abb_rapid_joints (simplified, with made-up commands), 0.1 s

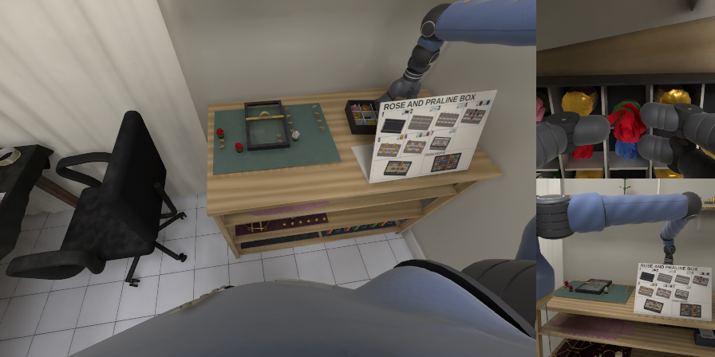R joints 105 55 -127 79 -68 13 35, 809 -613 79, -1 -1 -100, 19 98 -1, 23, tips 0 -25 159, 15 21 160, -15 21 160. Torso joints 704. Base. Head -6 57. Camera 126 -16 717, 54 -5 -84, -10 -99 -1
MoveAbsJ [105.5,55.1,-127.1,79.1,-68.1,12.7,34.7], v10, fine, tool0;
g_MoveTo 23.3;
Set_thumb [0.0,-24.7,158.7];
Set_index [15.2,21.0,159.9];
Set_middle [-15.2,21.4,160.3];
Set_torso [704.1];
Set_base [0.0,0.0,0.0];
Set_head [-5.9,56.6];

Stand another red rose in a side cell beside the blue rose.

MoveAbsJ [102.4,55.5,-124.5,78.3,-67.9,11.1,34.0], v150, fine, tool0;
g_MoveTo 8.6;
Set_thumb [0.0,-20.8,157.6];
Set_index [15.2,17.9,158.2];
Set_middle [-15.2,18.3,159.1];
Set_head [-5.8,56.6];
